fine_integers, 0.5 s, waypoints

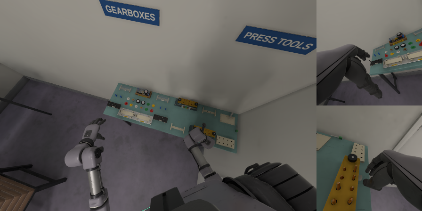R 136 -391 59, 8 -23 -97, -83 -55 6, 19, tips 15 30 125, 22 64 125, 5 63 125, -11 40 66, -27 38 59. L 435 276 231, 21 -9 -97, -94 24 -23, 96, tips 15 12 123, 26 -105 124, 5 -106 125, -16 -106 122, -40 -102 103. Base. Camera 212 -19 933, 34 -13 -93, -35 -94 0
13607,-39112,5907,26121,-13953,2729,1882,1541,2985,12454,2195,6385,12544,500,6348,12533,-1132,4013,6564,-2708,3776,5918,43538,27602,23128,-18453,23843,-3045,9600,1502,1199,12308,2592,-10543,12444,500,-10619,12530,-1612,-10636,12167,-3972,-10202,10318,0,0,0

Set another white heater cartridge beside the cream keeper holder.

13653,-39893,10288,26253,-13715,2590,1810,1530,3057,12452,2206,6405,12527,500,6352,12538,-1149,4012,6577,-2727,3767,5862,43567,27592,23123,-18450,23839,-3043,9600,1500,1194,12310,2592,-10540,12445,500,-10616,12531,-1612,-10635,12167,-3972,-10201,10319,6,-4,1
